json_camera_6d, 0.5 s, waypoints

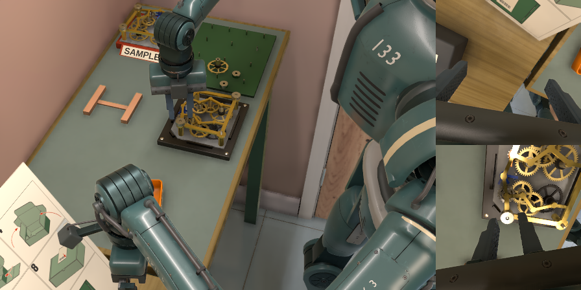R -79 -71 1230, 1 68 74, 99 -9 7, 28. L -124 204 903, -1 68 73, 3 -73 68, 110. Base. Camera 940, 1 -68 -73
{"right": {"position": [-0.079, -0.071, 1.230], "rotation": [-0.107, -0.730, 0.675, 0.994, -0.085, 0.065], "gripper": 0.028}, "left": {"position": [-0.124, 0.204, 0.903], "rotation": [-1.000, -0.031, 0.008, 0.028, -0.733, 0.679], "gripper": 0.110}, "base": [0.000, 0.000, 0.000]}

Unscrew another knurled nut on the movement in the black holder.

{"right": {"position": [-0.080, -0.056, 1.244], "rotation": [-0.110, -0.730, 0.675, 0.994, -0.087, 0.068], "gripper": 0.028}, "left": {"position": [-0.124, 0.204, 0.903], "rotation": [-1.000, -0.030, 0.008, 0.028, -0.733, 0.679], "gripper": 0.110}, "base": [0.000, 0.000, 0.000]}
